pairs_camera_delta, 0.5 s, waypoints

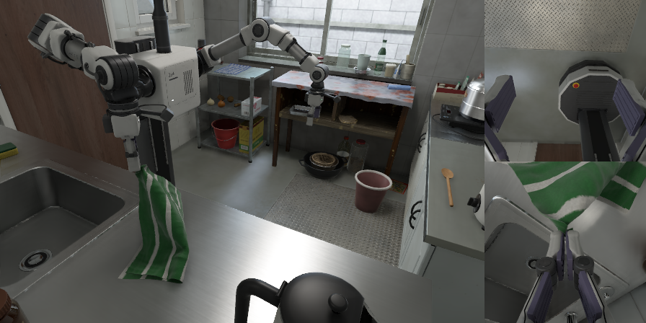R -262 7 737, 0 89 46, 25 44 -86, 1. L 325 -185 1396, -1 86 50, -48 44 -76, 96. Camera 582, 1 -87 -50

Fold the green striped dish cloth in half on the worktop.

R: position x=-9 y=-7 z=-1 rotation rx=-6.9 ry=-2.5 rz=+4.0 grip=-1 | L: position x=+0 y=+0 z=+0 rotation rx=-0.1 ry=+0.0 rz=+0.0
